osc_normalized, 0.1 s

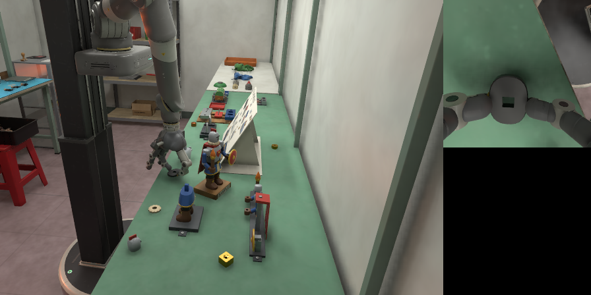R 313 -122 829, 0 0 -100, -88 47 0, 33, tips 0 -38 160, 30 102 173, 0 18 160, -30 100 174. Camera 639 -1185 1425, -12 91 -41, 99 14 3

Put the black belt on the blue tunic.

[-0.002, -0.035, 0.126, -0.001, -0.001, -0.066, 0.76, 0.000, 0.000, 0.000, 0.000, -0.006, 0.003, 0.000, 0.000, 0.000, 0.000, 0.000, 0.000]
